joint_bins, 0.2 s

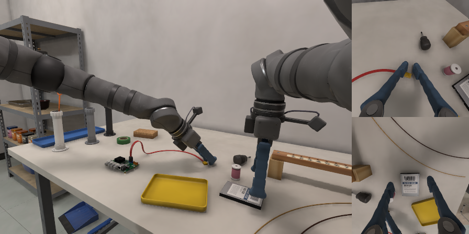R joints 72 21 -73 60 -143 107 75, 670 -157 63, 3 3 -100, -95 -31 -4, 98. L joints 72 19 -97 66 -146 40 39, 769 41 20, 66 -27 -70, -39 -92 -1, 15. Camera 216 -283 300, 73 65 -20, 66 -75 2

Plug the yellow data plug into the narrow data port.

129 126 123 120 135 123 139 201 134 134 122 142 144 130 111 30
